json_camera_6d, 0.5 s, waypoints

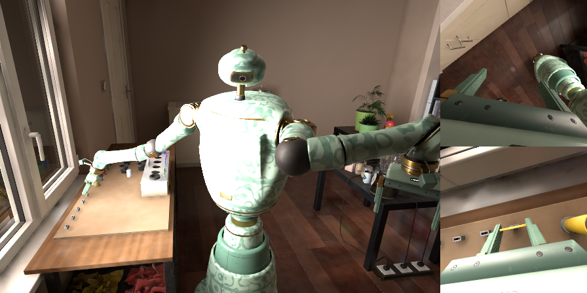R -720 233 1472, -51 83 23, -14 -34 93, 49. L 455 170 674, -1 94 34, -80 -21 56, 110. Base. Camera 772, 1 -94 -33
{"right": {"position": [-0.720, 0.233, 1.472], "rotation": [-0.849, -0.442, -0.289, -0.140, -0.338, 0.931], "gripper": 0.049}, "left": {"position": [0.455, 0.170, 0.674], "rotation": [-0.597, 0.264, -0.757, -0.802, -0.207, 0.561], "gripper": 0.110}, "base": [0.000, 0.000, 0.000]}

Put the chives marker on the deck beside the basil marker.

{"right": {"position": [-0.694, 0.196, 1.467], "rotation": [-0.848, -0.443, -0.290, -0.141, -0.339, 0.930], "gripper": 0.044}, "left": {"position": [0.455, 0.170, 0.674], "rotation": [-0.597, 0.262, -0.758, -0.802, -0.210, 0.559], "gripper": 0.110}, "base": [0.000, 0.000, 0.000]}
